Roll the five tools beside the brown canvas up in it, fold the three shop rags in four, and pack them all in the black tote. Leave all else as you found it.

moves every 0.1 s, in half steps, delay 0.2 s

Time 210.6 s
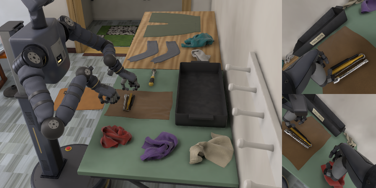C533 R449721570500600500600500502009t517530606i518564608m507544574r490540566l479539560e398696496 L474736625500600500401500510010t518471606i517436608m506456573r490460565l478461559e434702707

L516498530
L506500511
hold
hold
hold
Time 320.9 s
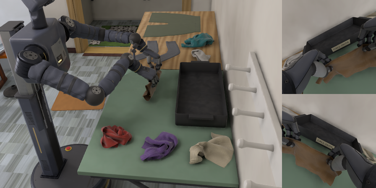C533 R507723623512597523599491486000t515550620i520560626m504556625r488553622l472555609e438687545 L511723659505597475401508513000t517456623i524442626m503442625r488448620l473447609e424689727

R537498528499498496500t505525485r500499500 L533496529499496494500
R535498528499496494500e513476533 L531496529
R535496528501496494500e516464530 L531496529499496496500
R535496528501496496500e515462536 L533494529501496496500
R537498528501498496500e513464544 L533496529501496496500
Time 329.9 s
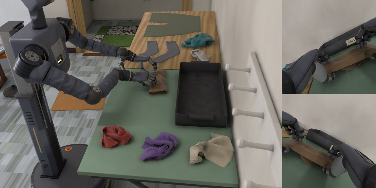C533 R502739647550584522586450495041t515519624i521575625m504575625r487575622l472577609e431701562 L504739684547584473414550506042t515481624i521425625m504425625r488424621l473423609e388703732

hold
hold
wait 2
L502500500
L502502500
hold
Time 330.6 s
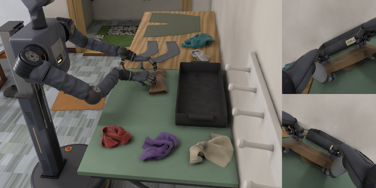C533 R502739647550584521586450495042t515518624i521575625m504575625r487576622l472578609e431701562 L504739684546584472413550506042t515482624i521425625m504425625r488424621l473422609e388702732

hold
R498496500 L498496500502500500500i500499500m500499500r500499500l500499500
R493480492497498504500t500499500i500502500m500502500r500502500l500502500 L497482504504498503500t500501500m500498500r500498500l500498500
R489462483494496507500t500496500i500504500m500504500r500504500l500504500 L497464505507496506500t500504500i500496500m500496500r500496500l500496500
R485450472494494511500e521472459 L492450507508496510500
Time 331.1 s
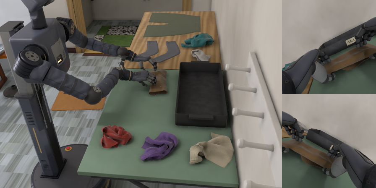C533 R501739647549584521587450495042t515518624i521575625m504575625r487576622l472578609e431700561 L504739684546585473413549506043t515482624i521424625m504424625r488424621l473422609e389701733

R481448463491492512500e521466449 L488442508510496512500
R479456455490486510500e515470438 L484442509512498513500
R476468450489480506500e509474428 L479448510512500511500
R475476444489478504500e504472421 L476454509512502509500
R476478440489478504500 L472456508512502509500
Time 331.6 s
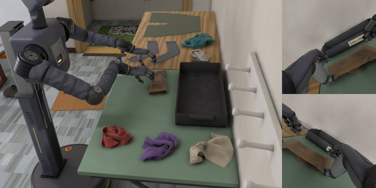C533 R496727638540590518591458507049t515515624i521579625m504579625r487579622l472581609e435693546 L501726687539591482409540507050t514486624i521421625m504421625r487420621l472418609e391689741

R475480435489476504500 L465458509512502511500
R473484433489476504500 L463460509510502510500
R476488431489478502500e484464419 L462468506510502510500
R477494436491482502500e483462427 L462474506511502508500
R483496447493486503500e482470441 L468482506509500506500
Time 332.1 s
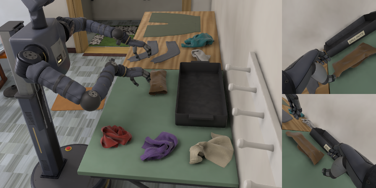C533 R490722623534592517588462528050t515515624i521579625m504579625r487579622l472581609e434686528 L493715689531595491406532512050t514486624i521421625m504421625r487420621l472418609e391675746

R486498460495488503500 L476488505505500505500
R492500478 L487494503
hold
hold
R502500500
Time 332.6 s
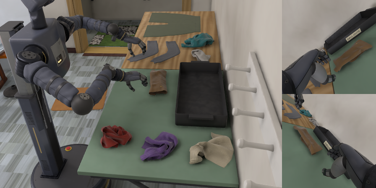C533 R485721610531594516584465541050t515514624i521579625m504579625r487580622l472581609e429680513 L485711691526596496405526514050t514486624i521421625m504421625r487420621l473418609e387672747

R500500500498500500500
L500500500
R500500508500502500500 L502504500
R504502521504506499500 L505512497496500497500e498502500
R506504538507508497500 L508522493493500492500t501499500i500501500m500501500e495512497
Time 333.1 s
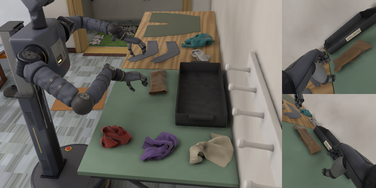C533 R485721610531594515584466541050t515514624i521579625m504579625r487579622l472581609e430680514 L485711691526596496405526514050t514486624i521421625m504421625r487420621l472418609e387672747

R508508551507510495500 L510530492492500490500
R507512555508514493500t500501500i500499500m500499500r500499500l500499500 L512534492490502490500r500501500l500501500
R507512553508514493500 L514534493488502487500
R508514551508514493500e508530557 L514534493490500488500
R509516547508514493500 L514532491490500490500
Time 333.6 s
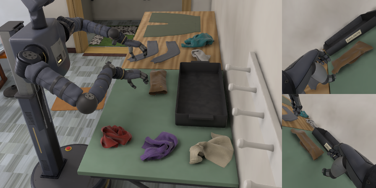C533 R487723621535592517586461532049t515515624i521579625m504579625r487579622l472581609e432686524 L488717689532594491407533513048t515485624i521421625m504421625r487420621l473419609e385677746

R507520544507514495500t500501500i500499500 L516534491490502490500t500497500i500501500m500501500r500501500l500501500
R507522542507512495500 L516534493490502488500t500492499i500504500m500502500
R508522540508512493500m500499500r500499500l500499500 L515534495490500488500t500497500i500501500m500501500
R507522536509514494500 L515534495490500490500t500502500
R507524534509514494500t500501500i500499500r500499500e492522547 L518534494490500490500i500499500r500501500
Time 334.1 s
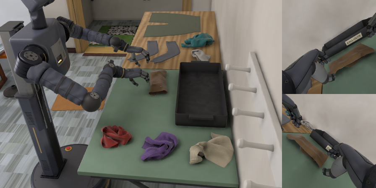C533 R490727633542589519587455519047t515516624i521578625m504578625r487579622l472581609e433695539 L492726687542589481411544511044t515482624i521423625m504422625r488422622l472420609e382690741

R508526530508512493500 L518534494490500490500
R510530529505512495500 L520536494493500492500
R515538526505512497500 L520540494
R522542523505512497500 L522538494
R528544520505512495500 L523536497
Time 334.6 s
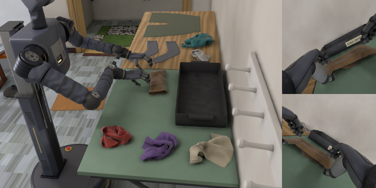C533 R493735643549585519586449503045t515517624i521577625m504577625r488578622l472580609e429703555 L498736685549583474415553507045t515483624i521423625m504423625r488423622l472420609e382703732

R532534515505510497500m500499500r500499500l500499500 L526526495t500499500i500501500m500501500l500501500
R533520507502506498500 L529516496
R537508500502504498500t500503500i500498500r500494500l500494500e508488520 L534506495t500497500r500506500l500506500
R540504496t500508499i500496500m500498500 L536502495t500492499i500503500m500502500l500506500
R538502496t500503500i500499500m500499500r500495500l500495500 L533500497t500498500i500501500m500501500r500505500l500505500
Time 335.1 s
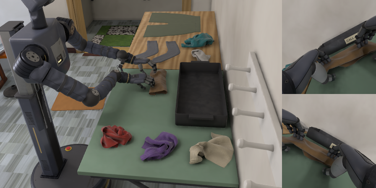C533 R500744647553583518585447495045t515517624i521577625m504576625r488577622l472579609e427705564 L504744684549583474415553507044t515483624i521424625m504424625r488423622l472421609e387706729

R531500496t500498500r500503500l500503500 L529502498t500502500r500497500l500497500
R521500496 L521502498m500498501
R511500498
Ri500501500
hold
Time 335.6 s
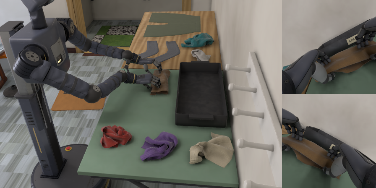C533 R509744646553583518585447493041t515519624i521575625m504575625r488575622l472577609e429702567 L512744683550583474415553507041t515481624i521425625m504426625r488425622l472423609e395706728

hold
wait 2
R502502500 Lm500498500
Rt499500500
hold
Lm500499501
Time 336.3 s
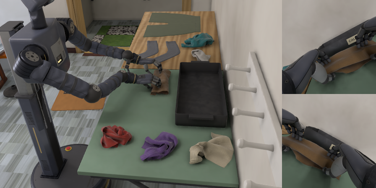C533 R509744646553583518585447493042t515519624i521575625m504575625r488576622l472577609e429702567 L512744683550583474415553507042t515482624i521425625m504425625r488424622l472422609e395706728

hold
Rr500497500l500497500 Lr500502500l500502500
R502504500t500507500i500497500m500498500r500494500l500494500 L502504498t500493500i500503500m500501500r500505500l500505500
Rt501515498i500492499m500496499 L502506498t500497500m500504500r500503500l500503500
R504506501t502526493i499486497m500492498 L504506499t500493499i500504500m500503500r500504500l500504500
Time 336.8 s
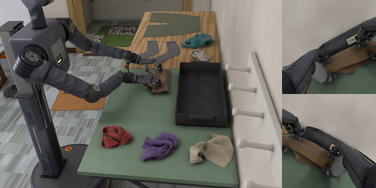C533 R509744646553583518585447493041t515519624i521575625m504575625r488575622l472577609e429702567 L512744683550583474415553507042t515482624i521425625m504424625r488425622l472423609e395706728

R504506499t504534486i499480494m501488497r500496500l500497500 L504508499500502500500t502480495i500511498m500507499r500504500l500504500
R504506499t502523491i500486496r500495500l500495500 L504508499t503467488i500518495m500510497r500504500
R504506499t501507498i500493499m500494500r500494500l500494500 L504510499t503468487i500518495m500511497r500504500l500504500
R504504501t500500502i500494500r500495500l501494500 Lt502481492i500512497m500509498r500505500l500505500
R502502498t499498502i500495499r500495500l501495500 L502504498t501489496r500505500l500506500
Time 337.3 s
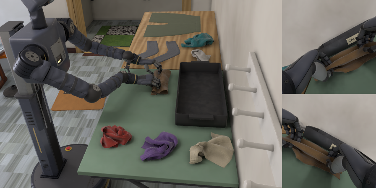C533 R510745646553583518585447493000t517548617i521561623m505563622r488567622l472569609e429702568 L513745683550583474416553507008t517459619i521438623m504433624r488432622l472430609e395707727

R502502498t499496502i500496499r500495500l500495500 Lt501491497m500506500r500505500l501505500
R504504499t499497502m500498501 L504506499r500505500l501505500
R506502499t500499501 Lt501492497i499512497m500506499r500504500
Rt500505499i500495499m500498500r500498500 L504508501500500502500t501489495i499514496m500506498r500503500l500503500
Rt502517492i499488496m500494498r500498500l500499500 L504508501t502483492i499517494m501508498r500503500l500502500
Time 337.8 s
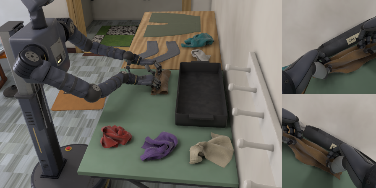C533 R511746646553583518584447493001t516544620i521559623m504561623r488560622l472561609e429702568 L514745682550582474416554507000t517453618i522438624m504439624r488439622l473437609e396707727

R504504499t503521489i499485495m500493497r500498500l500498500 L504508501t502481490i499518493m501509497r500503500l500502500
R506504499t503523487i499483493m500493497r500498500 L504508499t502479489i498520492l500502500
Rt504523487i500482493m500493498r500498500l500498500 L504508499t502479488m500509496r500502500l500502500
Rr500498500 Lt502478488m500509496
Rt504521489l501498500 Lt503479489i501521492r500502500l500501500
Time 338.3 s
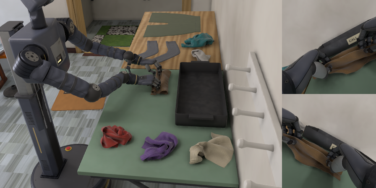C533 R511746646554582518584447493000t516546620i520559624m504557623r488557622l472558609e429701568 L514745682551582474416554507000t517453619i520438625m504441624r488443622l473442609e397707727

Rt503521489i497482493m501492498r500498500l501498500 Li501522492l500501500
R504504499t503522488m501492497r500498500l500498500 Lt503478487i500523491m500510496l500501500
Rt503523487i496481492m501491497r500497500l500498500 Lr500502499l500501500
R504506499t504524486i496480491m501491496l500498500 L504508499t503477487m501510496l500501500
Ri497479491 Lm501510496l500501500
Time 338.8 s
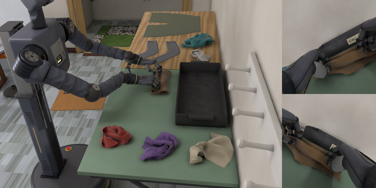C533 R511745646554582518584447493000t516548620i523558625m504556624r487555622l473556609e429701568 L514745682551582473416554507000t517452620i521438626m504441624r487444622l472443609e397707727

Rr500498499 L504510501i499523490m501510496r500502500
R504506499t505524486 Ll500501500
Ri501477490
hold
hold
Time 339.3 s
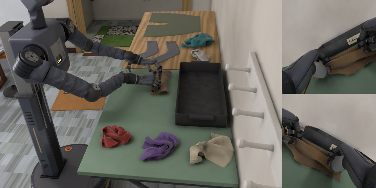C533 R512745646554582518584447493000t515549620i519559626m504556624r487553622l473554609e429701569 L515745682551582474416554507000t517452620i520438626m504442624r487446622l472445609e397707727

hold
Rm501491496
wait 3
R502498498501500504500 L502502500499500506500
R504490499501500506500 L502494500500500510500
R506482499500500508500 L504486499501500513500i500524491
R502474498500498510500r500499500 L504478501501500515500
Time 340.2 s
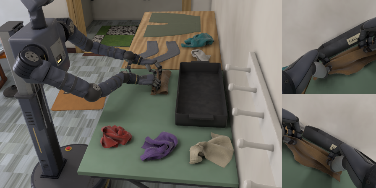C533 R512745646553583519585448493000t514549620i517560626m504555624r487553622l473554609e429701568 L515744682550582473416553507000t517452620i519438626m504442625r487446622l472445609e398706727

R500472498502498511500e515480487 L502474500499500514500t504476486i502524490
R502476498501498513500 L504474501501500513500t504475486i504524490m501510496r500501500l500501500
R507480497501498515500 L509478498501500515500i499525490
R511482498501496516500e521470496 L513480499501500516500i490520492m500509496r500502500l500501500
R519482496501496516500e527458498 L521480498502500519500t502476486m500509496l500501500e543464507
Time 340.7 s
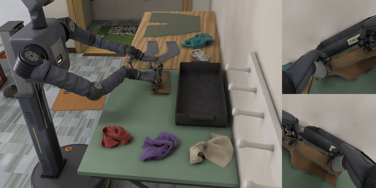C533 R512739646543588520590457494000t514549620i517560626m504555624r487551622l473554609e433696566 L516740682538589474409541507000t519451620i531444625m504445624r487447622l472446609e405697732

R526484495500496518500l500499500e522462505 L525482497502500519500i493522490m501510496l500501500e547470500
R528490496500498518500e514470511 L527486498501500516500t504476486i494523490r500501500l500501500
R525494497501498516500 L527492498501500516500
R525498497501498515500 L527498498503500517500l500501500
R526502495501498515500e508472518 L525500497503500517500t504476485i495525489m501511495
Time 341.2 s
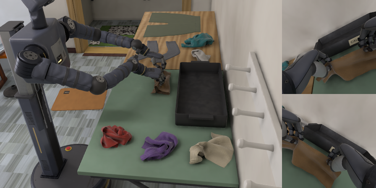C533 R517736645529593521596471497000t514549620i517560626m504555625r487551622l472553609e438689567 L521736681524594475404527507000t517451620i526441626m504445625r487449622l472447609e414691732

R524504495501498513500e510470519 L523504497501500515500r500501500
R522504494500498510500e506476520 L521504496501500513500
R515504497500498508500 L517506497502500511500
R511504496501500506500 L513504499501500506500
L506504499
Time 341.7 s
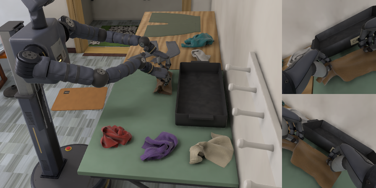C533 R523737644517596522599483499000t514549620i517560626m504555625r487551622l472553609e440682572 L527737681510597476401512508000t516450620i523439627m504445625r487450622l472448609e424691726

R502500498
R500500500500500500500
R500500500 L500500500
hold
hold
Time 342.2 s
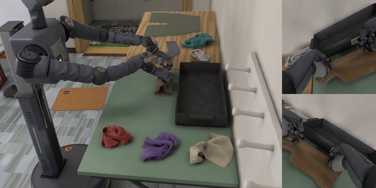C533 R525737644514596522599486499000t514549620i517560626m504555625r487551622l472553609e440681574 L528737680508597476401510508000t516450620i523439627m504445625r487450622l472448609e426691725

hold
Rt505523487i503477491l500501500 Lt503477486i496525489
Rt503511495i502484495m501496498r500503500l500503500 Lt502489494i497517493m500505497r500496500l500497500
Rt502495502i503493498m500501500r500507500l500506500 L502502500t499506502i497507497m500499500r500492500l500495500
Rt501485504i503499499m500505500r500508500l500506500 L502502500502500502500t498515504i496502498m500496500r500490500l500493500
Rt500481504i503503499m500508500r500508500l500509500 L500500500t499520505i497498499m501492501r500492500l500491500
Rt499485503i503504500m500505501r500504500l500505500 Lt499516503i498499499
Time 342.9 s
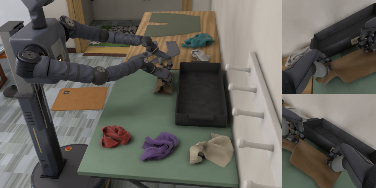C533 R525737644514596522599486499000t515548620i518560626m504556625r487554622l472556609e440681574 L529737680508597476401510508000t516451620i524439627m504445625r487447622l472445609e427691724

R500498500t500491501i501507501m500506501r500506500l500507500 L498498500t500511501i499494500m500490501r500494500l500492500
R498494500t500497500i500504500r500505500l500505500 L498494500t500503500i500496500r500496500l501495500
R496490499t500497500i499506500m500506500r500507500l500507500 L498490500t500503500i501493501m500493500r500493500l501493500
R496488499i500503500m500503500r500503500l500503500 L496488499m500498500l500496500
R494488501t500495500i500505500m500505500r500505500l500505500 L494488499t500505500i500495500m500498500r500494500l500495500
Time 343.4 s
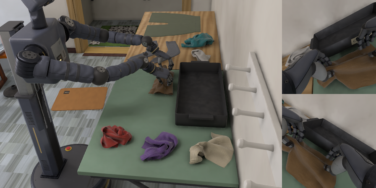C533 R525737644514597522599486499022t515528625i521565625m504565626r487565622l472567609e440681574 L528737681506597477401509508024t515473625i520436625m504433626r487436622l472433609e427691724

R494488501t500497500i500503500m500502500r500503500l500503500 L494488501t500503500r500497500
R492488500500500502500t500495500i500505500m500504500r500505500l500505500 L494488501t500504500i500496500m500497500r500496500l500495500
R492490498500502502500t500497500i500503500r500503500l500503500 L492490500l500497500
R490490500t500496500i500504500m500505500r500504500l500504500 L490490500500502500500t500504500i500496500m500496500r500496500l500496500
R488490499500502502500m500503500 L490490500m500498500r500498500l500498500
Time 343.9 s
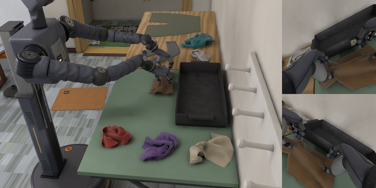C533 R523734644513597522599487499033t515523625i521571625m504571626r487572622l472574609e440680572 L527734681507597477401509508033t515477625i521429626m504429626r487428622l473426609e426689726

R485490501500504502500t500496500i500504500m500504500r500504500l500504500 L488490499500502500500t500505500i500496500m500496500r500496500l500496500
R484490501 L486490499t500503500i500498500m500498500l500498500
R482490500500502502500t500496500i500504500m500504500r500504500l500504500 L484488501500502500500t500504500i500496500m500496500r500496500l500496500
R480490500 L484490499
R480492500500502502500t500496500i500503500m500503500r500503500l500503500 L484492499t500504500i500496500m500496500r500496500l500496500
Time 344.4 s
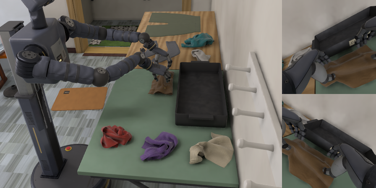C533 R520731644513597522599488496044t515518625i521577625m504577626r487577622l472579609e441680569 L524731681506597477401509510044t515483625i521424626m504424626r487423622l472421609e424688728

R482494500i500502500m500502500r500502500l500502500 L484492499500502500500
R485494501500502502500t500497500i500502500m500502500r500502500l500502500e504492493 L488492499t500503500i500498500m500497500l500498500
R490494500 L490494500r500499500
R494496499 Li500499500
hold
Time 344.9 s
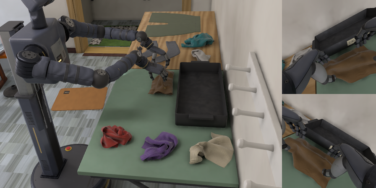C533 R514729644512597521599489494054t514512625i521581625m504581626r487581622l472584609e442680566 L520729680506597477401509511054t514488625i521419626m504418626r487418622l472416609e421686731

hold
hold
R497500485502500500500 L490506490504500503500
R494500468504500501500e503498456 L480512477505502505500
R492500451506500501500e507490438 L470518467509502508500
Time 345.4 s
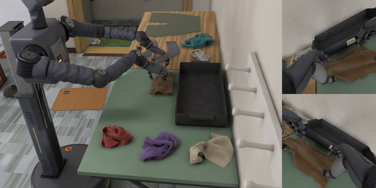C533 R514729644511597521599490494054t514512625i521581625m504581626r487582622l472584609e442680566 L519729681506597477401509511055t514488625i521418626m504418626r487418622l472416609e421686732

R491500445506500501500e504490433 L465524462510502510500
R493500447508500502500 L461528461510502510500
R493500454508498502500 L461530463510502510500
R493500458505498503500 L458530465512502513500
R494500462504500503500 L458530465512504513500
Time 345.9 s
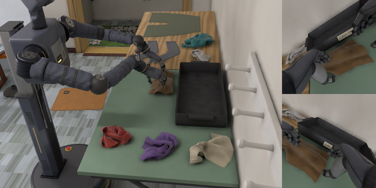C533 R512729630510596528599491494054t514512625i521581625m504581626r487582622l472584609e442680548 L509736671497599486401498513055t515488625i521418626m504418626r487418622l472416609e422689729

R496500469504500503500 L467532471510504510500
R497500477504500501500 L479530483509502508500e506506491
R499500487 L489528494
R499500494 L498522500
L500514500
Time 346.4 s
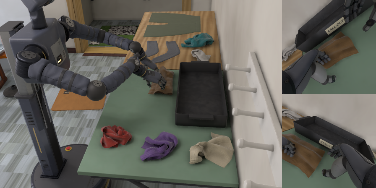C533 R510729623509595531600493494054t514512625i521581625m504581626r487582622l472584609e440680540 L501743665488599495402489515055t515488625i521418626m504418626r487418622l472416609e423692726

hold
hold
hold
hold
hold
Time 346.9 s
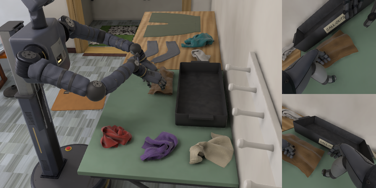C533 R510729623509595531600493494054t514512625i521581625m504581626r487582622l472584609e440680539 L501746665488599495402489515055t515488625i521418626m504418626r487418622l472416609e423692726

R498498500
hold
hold
hold
hold
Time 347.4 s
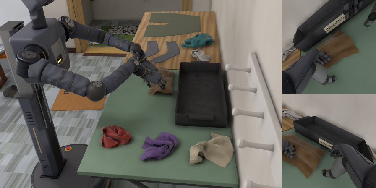C533 R510728623509595531600493494054t514512625i521581625m504581626r487582622l472584609e440680539 L501746665488599495402489515055t515488625i521418626m504418626r487418622l472416609e423692726

hold
L498500500
L498502500
hold
L500502500
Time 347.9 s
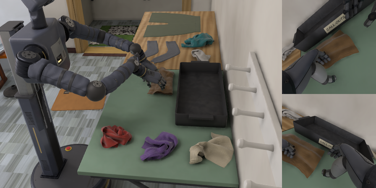C533 R510728623509595531600493494054t514512625i521581625m504581626r487582622l472584609e440680539 L501746665488599495402489515055t515488625i521418626m504418626r487418622l472416609e423692726

L496502499
L490502500
L485500503
L483500503
L479502504
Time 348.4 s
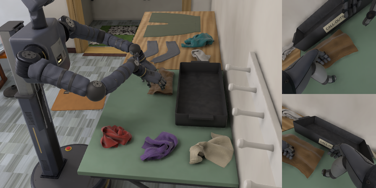C533 R510729623509595531600493494054t514512625i521581625m504581626r487582622l472584609e440680539 L499746665488599494402489515055t515488625i521418626m504418626r487418622l472416609e422692727

L477502503
L477500503
L477500503
L477502503
L477502503
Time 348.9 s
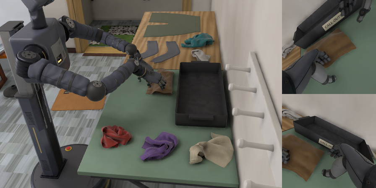C533 R510728623509595531600493494054t514512625i521581625m504581626r487582622l472584609e440680539 L494747666488599495402489515055t515488625i521418626m504418626r487418622l472416609e419691729

L479502502m500501500
L483502503
L489502502
hold
L498502500
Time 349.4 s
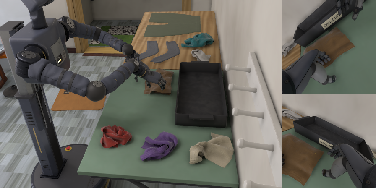C533 R510728623509595531600493494054t514512625i521581625m504581626r487582622l472584609e440680539 L489747667489599495402490515056t515488625i521418626m504417626r487418622l472416609e415690732

hold
Lm500502500
hold
Lm500502499
hold
L498502500
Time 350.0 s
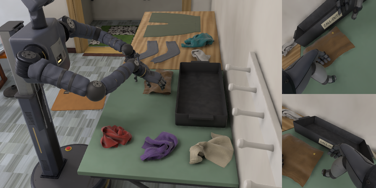C533 R510728623509595531600493494054t514512625i521581625m504581626r487582622l472584609e440680539 L489747667488599495402489515055t515488625i521418626m504418625r487418622l472416609e415690733

L494502501
L487502503
L481502504m500500501
L478500506
L476500507
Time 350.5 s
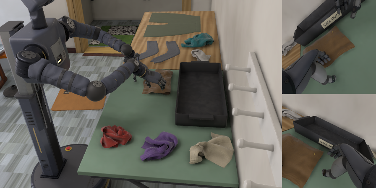C533 R510728623509595531600493494054t514512625i521581625m504581626r487582622l472584609e440680539 L486747667489599495402490515055t515488625i521418626m504418625r487418622l472416609e414689734

L476502507
L476502507
L478502506m500503500
L481502504
L487502503
